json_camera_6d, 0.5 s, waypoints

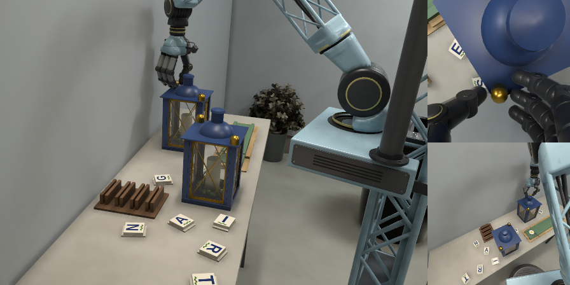R -148 -242 1652, -6 92 38, -68 24 -69, 34, tips 0 -30 176, 30 27 178, 0 28 178, -30 27 178. Camera 651, 7 -92 -38
{"arm": {"position": [-0.148, -0.242, 1.652], "rotation": [0.732, 0.302, -0.611, -0.678, 0.239, -0.695], "gripper": 0.034, "thumb": [0.000, -0.030, 0.176], "index": [0.030, 0.027, 0.178], "middle": [0.000, 0.028, 0.178], "ring": [-0.030, 0.027, 0.178]}}

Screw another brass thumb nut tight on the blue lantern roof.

{"arm": {"position": [-0.148, -0.242, 1.652], "rotation": [0.730, 0.303, -0.612, -0.680, 0.238, -0.693], "gripper": 0.022, "thumb": [0.000, -0.026, 0.176], "index": [0.030, 0.022, 0.178], "middle": [0.000, 0.022, 0.177], "ring": [-0.030, 0.023, 0.178]}}
